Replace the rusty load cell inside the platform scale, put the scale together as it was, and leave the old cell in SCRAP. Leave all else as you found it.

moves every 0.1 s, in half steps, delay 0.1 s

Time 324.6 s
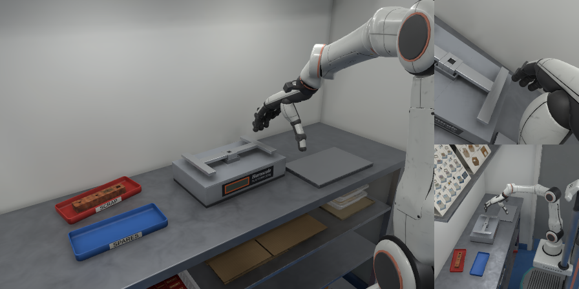C524 R547601489499600499445501583136t521464663i530667665m506669665r482669660l460665632e577511365

R600516518i500501500
R600516518499502501500
R593520517
R581522515
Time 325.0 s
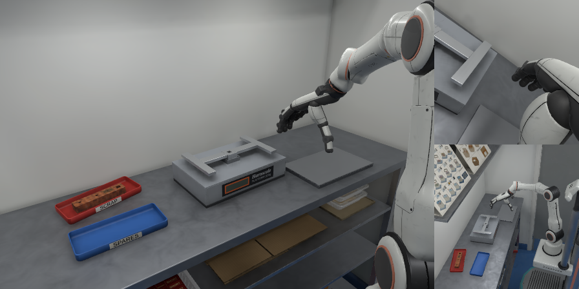C524 R569604494498600498445500584136t521465663i530668664m506669665r482669660l460665632e581512371

R562524511
R551528508
R538536504
R527542504
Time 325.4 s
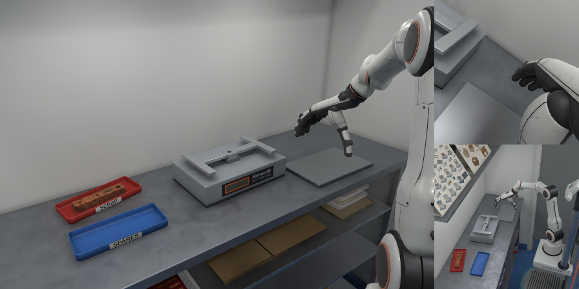C524 R583610497497600498445500584136t521465663i530668664m506669665r482669660l460665632e585515377

R517540503
R508528500
R503512497
hold
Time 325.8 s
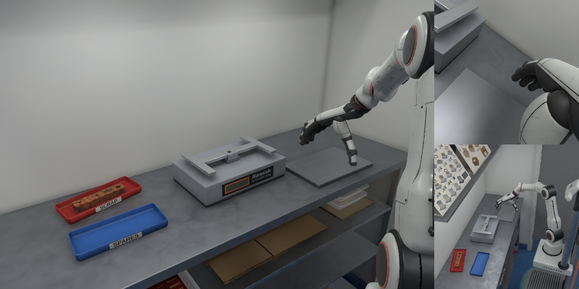C524 R588618498497600498445501584136t521465663i530668664m506669665r482669660l460665632e587516381

R499500499500500500500
R499498499
hold
hold
hold
R499498499
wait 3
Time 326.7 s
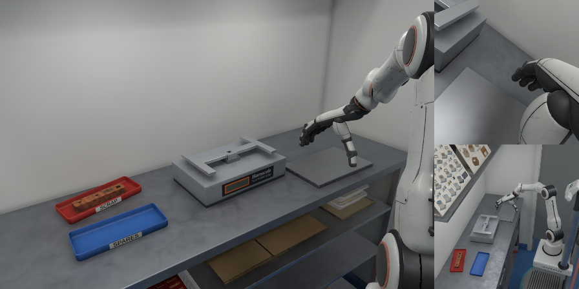C524 R588619497497600498445501584136t521465663i530668664m506669665r482669660l460665632e587516381

R500510497
R500522497
R500530497500502500500
R500528497
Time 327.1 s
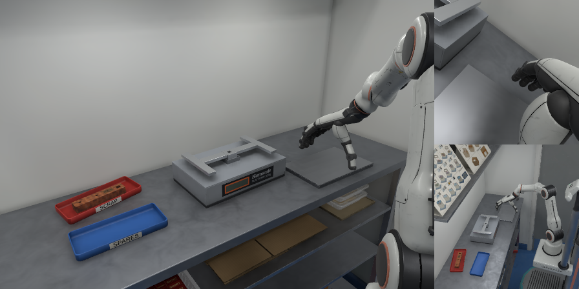C524 R588622497497600498445501584136t521465663i530668664m506669665r482669660l460665632e588517382

R499528496500502500500
R499526496
R500522497
R500516497500502500500
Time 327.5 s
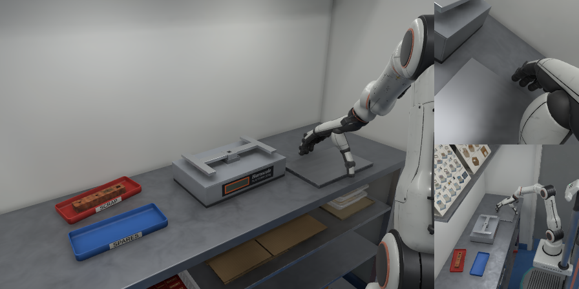C524 R587628497497600497447501585136t521465663i530668664m506669665r482669660l460665632e588518383

R500508497
hold
Rm500500501
hold
Rt500503501i500497502m500498502r500497502l500497502
Rt500504502i500496502m500498500
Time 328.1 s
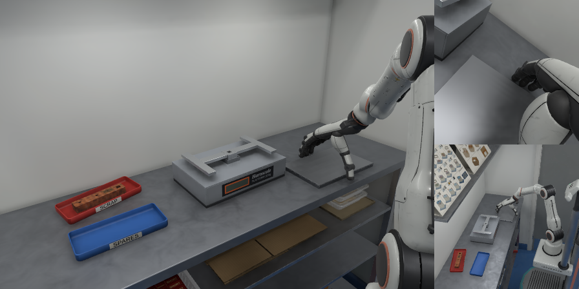C524 R587630497497600498447501585136t521465663i530668664m506669665r482669660l460665632e588518384

Rt501518507i499489504m500494501
Rt501532510i499483506m500490503
Rt502535509i499482506m500489503r500497503l500496504
Rt501529507r500496504
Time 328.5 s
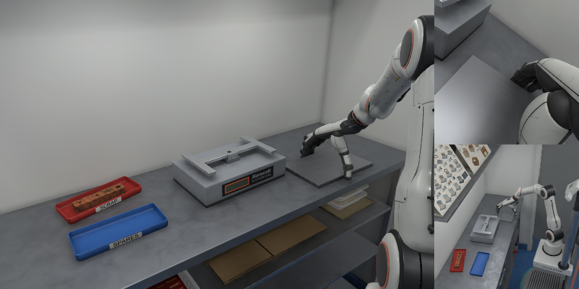C524 R587630497497600498447500585136t522476668i530660668m506665666r482666662l460662634e588518384

Rt501524506m500494502r500496503
Rt501519505i500486505m500495502r500497502l500498502
Rt500514504i500489504m500496502r500495502
Rt501531506i499480506m500492502r500494502
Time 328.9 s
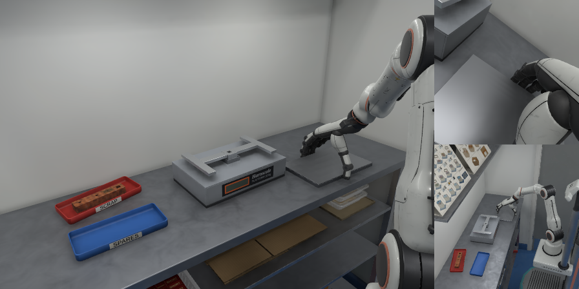C524 R587630497498600497447501585136t522478669i530661668m506662667r482663665l460658638e588518384

Rt501545507i499473507m500489503r500493502
Rt501548507i499472507m500489503
Rt501551506i499469508m500487504l500499500
R500502497t500552506
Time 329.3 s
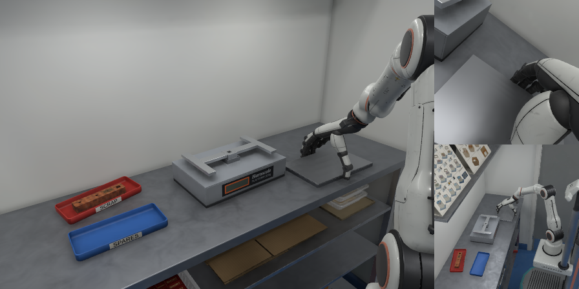C524 R587630497498600497447501585136t522478670i530660668m506661667r482660666l460656640e588518384

R500498497m500487504
R501492499i500468508l499503498
R501482499
R500474500
